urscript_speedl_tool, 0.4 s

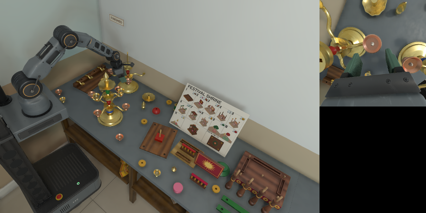R -173 931 1211, 34 94 5, 13 0 -99, 61. Base. Camera 1879, 7 70 71, 100 -9 0

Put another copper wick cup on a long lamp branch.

speedl(in_tool([-0.226, -0.010, -0.051, 0.00, -0.12, -0.04]), a=5)
rq_move(90)
set_base([0.000, 0.000, 0.000])
